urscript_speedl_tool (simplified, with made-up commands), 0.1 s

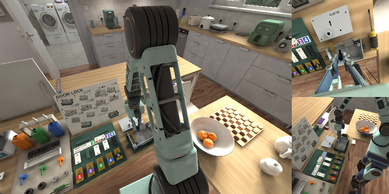R -56 647 412, 4 100 -9, 89 1 45, 18. Base. Camera 771, 0 69 73, 100 0 0

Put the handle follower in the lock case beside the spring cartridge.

speedl(in_tool([-0.110, -0.027, 0.058, -0.10, -0.05, -0.38]), a=5)
rq_move(255)
set_base([0.000, 0.000, 0.00])
